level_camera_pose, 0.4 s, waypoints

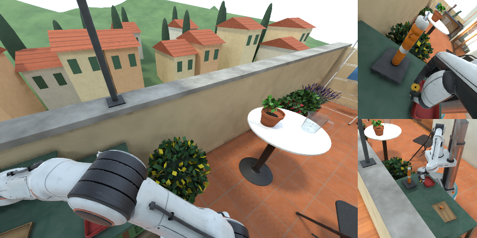R -379 658 263, 1 100 -1, 89 0 46, 9, tips 21 46 176, 22 89 178, 9 64 88, -14 61 79, -31 59 72. Base. Camera 1485, 0 62 78, 100 0 0
R405664316501600499589500546009t500500500i500500500m500500500r500500500l500500500 B500500500

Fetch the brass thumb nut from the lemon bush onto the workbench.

R400664312501600500573499569000t502510497i502490497m500500501l501500500
